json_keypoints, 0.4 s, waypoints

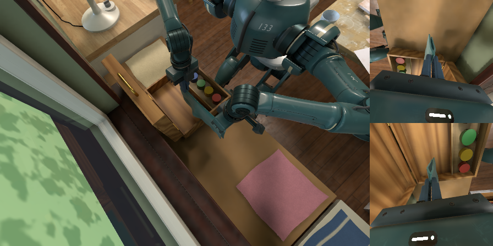R 444 -6 206, 11 14 -98, -99 -1 -12, 5. L 443 202 207, 12 -13 -98, 99 -1 12, 5. Base. Camera 635 324 829, -14 -33 -93, -77 63 -10
{"right": {"points": [430.6, -22.1, 324.6, 456.4, -5.6, 207.9, 432.0, -5.9, 205.1]}, "left": {"points": [429.4, 217.8, 324.8, 455.5, 202.1, 208.1, 431.0, 202.3, 205.2]}, "base": [0.0, 0.0, 0.000]}

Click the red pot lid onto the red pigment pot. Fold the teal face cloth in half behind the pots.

{"right": {"points": [465.4, -170.9, 308.7, 508.5, -154.8, 197.3, 486.3, -155.2, 191.1]}, "left": {"points": [463.3, 68.7, 310.3, 507.6, 52.7, 199.3, 484.2, 52.8, 192.6]}, "base": [-0.1, -0.1, 0.000]}
